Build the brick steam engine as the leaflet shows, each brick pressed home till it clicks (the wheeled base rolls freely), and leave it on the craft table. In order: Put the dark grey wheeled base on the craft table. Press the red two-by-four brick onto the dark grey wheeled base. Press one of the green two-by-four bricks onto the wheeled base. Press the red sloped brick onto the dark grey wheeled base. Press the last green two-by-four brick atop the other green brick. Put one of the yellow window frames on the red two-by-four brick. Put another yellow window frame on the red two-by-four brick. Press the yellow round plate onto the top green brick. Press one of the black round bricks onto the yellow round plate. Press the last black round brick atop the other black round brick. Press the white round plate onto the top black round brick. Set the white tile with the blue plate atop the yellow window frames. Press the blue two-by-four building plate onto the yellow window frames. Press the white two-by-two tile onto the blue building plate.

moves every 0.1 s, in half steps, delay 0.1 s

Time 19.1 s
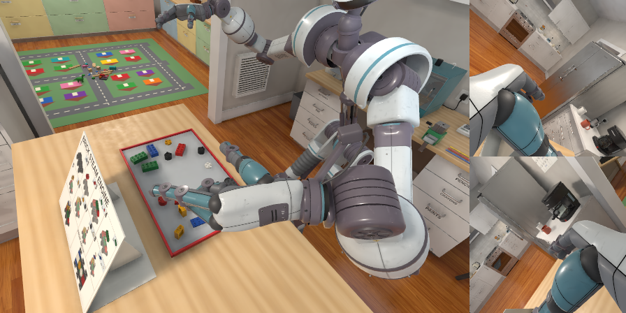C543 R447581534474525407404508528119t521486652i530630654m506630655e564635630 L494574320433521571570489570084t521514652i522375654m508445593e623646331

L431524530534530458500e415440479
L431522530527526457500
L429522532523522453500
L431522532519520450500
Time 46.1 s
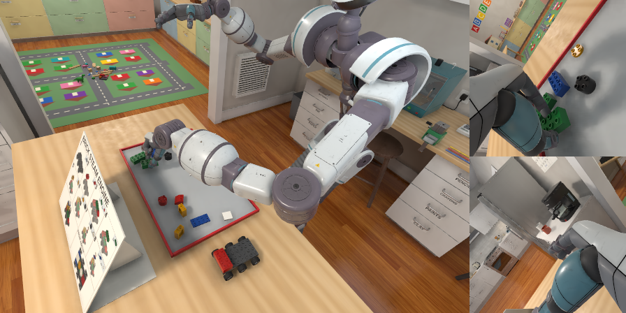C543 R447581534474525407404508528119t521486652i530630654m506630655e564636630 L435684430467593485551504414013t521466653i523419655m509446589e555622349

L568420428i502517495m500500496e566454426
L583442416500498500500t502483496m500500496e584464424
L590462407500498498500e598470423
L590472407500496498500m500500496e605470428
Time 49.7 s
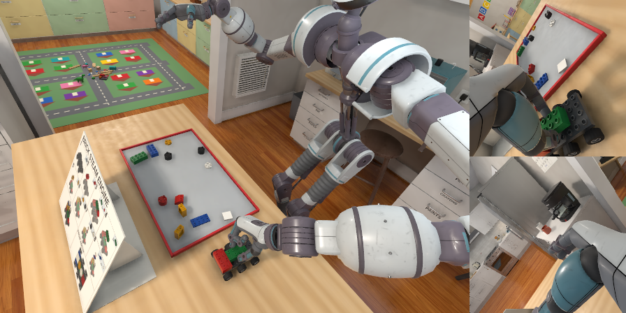C543 R447581534474525407404508528119t521486652i530630654m506630655e564636630 L525681340468593482558503418013t521465653i523419655m509444579e656586313

hold
L500510500
hold
hold
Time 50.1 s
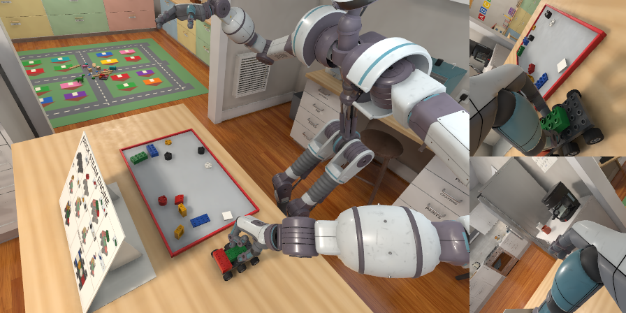C543 R447581534474525407404508528119t521486652i530630654m506630655e564636630 L525682340468593481558504418013t521465653i523419655m509444579e656586313

Lt504483495
L500510500t505475492i504524492
L500514500t505471490i505528490
L500518500502500500500
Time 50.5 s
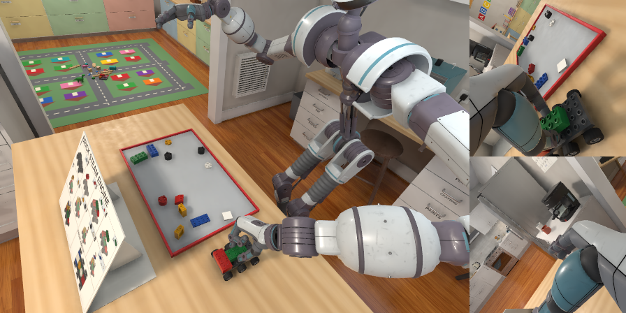C543 R447581534474525407404508528119t521486652i530630654m506630655e564636630 L525682340468593481558504418013t521465653i523419654m509444579e656586313

L500522500
L502528500i505529490
L500532500502500500500
L500532500t504472491
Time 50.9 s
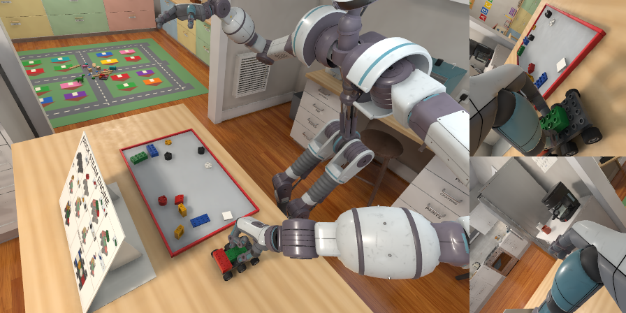C543 R448581534474525407404508528119t521486652i530630654m506630655e564636630 L525683340467593482558504419012t521464652i524419655m509444579e656587313

hold
hold
hold
hold
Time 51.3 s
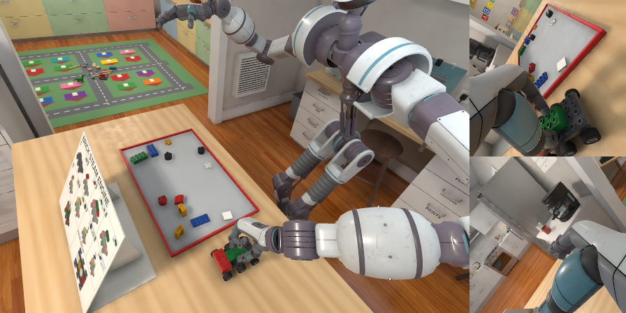C543 R448581534474525407404508528119t521486652i530630654m506630655e564636630 L525683340467593482559505419012t519464652i524419655m509444579e656587313

hold
hold
L500512502t503482495i502520494
L500498502t501496499i501505499
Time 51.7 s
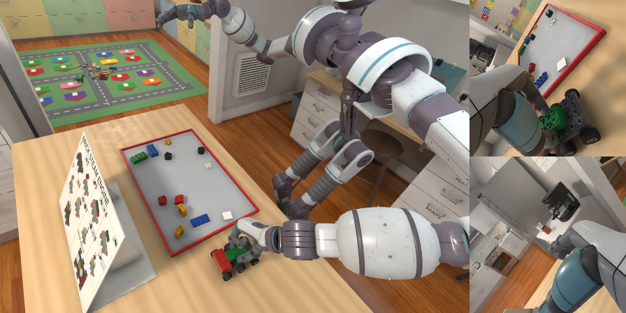C543 R448581534474525407404508528119t521486652i530630654m506630655e564636630 L525683340467593482559505419012t519464652i524419655m509444579e656587313

L498496500t500501500i501500500
Li501499500
hold
L502498502t500500499i500499500
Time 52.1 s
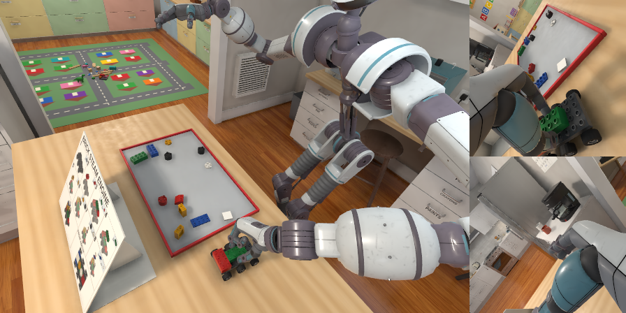C543 R447581534474525407404508528119t521486652i530630654m506630655e564636630 L525683340468593483558505419015t519466652i524417655m509444579e656586313

Lt500503500i499497500
L500494500t500508500i498493499m500501505
L496474502t501508501i498493499m500502509
L493454507500498498500t502502501i499499500m500502509
